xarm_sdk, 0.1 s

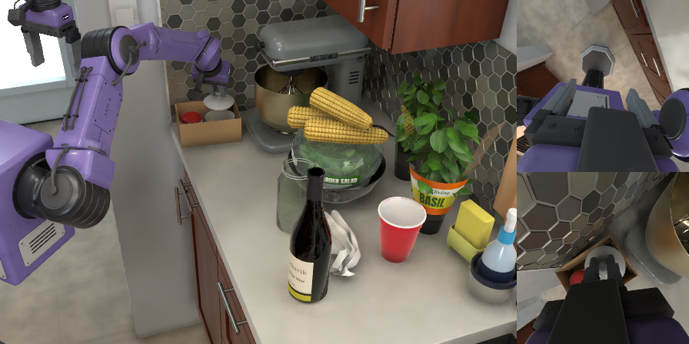R 726 -160 135, 54 14 -83, 24 -97 0, 18. L 291 -41 374, 0 0 -100, 0 -100 0, 94. Camera -513 -897 903, 72 36 -59, 45 -90 0
right.set_servo_cartesian([726.1, -160.1, 135.3, -179.9, -34.2, 13.8])
right.set_gripper_position(167)
left.set_servo_cartesian([290.6, -41.0, 374.4, -180.0, 0.0, 0.0])
left.set_gripper_position(850)

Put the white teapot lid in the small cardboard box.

right.set_servo_cartesian([727.0, -160.7, 130.4, -180.0, -34.2, 13.8])
right.set_gripper_position(2)
left.set_servo_cartesian([290.8, -41.0, 374.4, -180.0, 0.0, 0.0])
